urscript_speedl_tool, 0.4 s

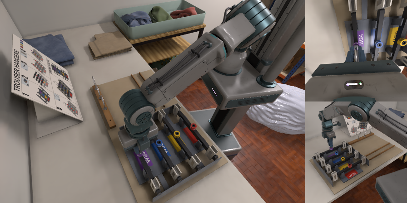R -25 530 253, 1 100 0, 88 -1 48, 12. Base. Camera 647, 3 75 66, 100 -4 0

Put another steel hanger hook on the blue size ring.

speedl(in_tool([0.018, 0.000, -0.006, 0.00, 0.00, 0.00]), a=5)
rq_move(195)
set_base([0.000, 0.000, 0.000])
